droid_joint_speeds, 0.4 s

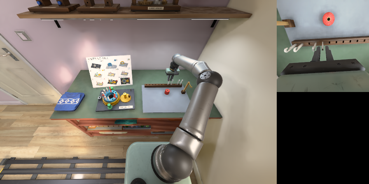R joints 37 64 52 64 -48 73 -172, 687 -156 108, 0 0 -100, -4 100 0, 17. Torso joints 518. Base. Head 0 50. Camera 10 150 725, 64 0 -77, 0 -100 0

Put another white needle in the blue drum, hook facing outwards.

[-0.01, 0.02, -0.01, 0.00, -0.01, -0.03, 0.01, 0.85, 0.000, 0.000, 0.000, 0.000, 0.00, 0.00]
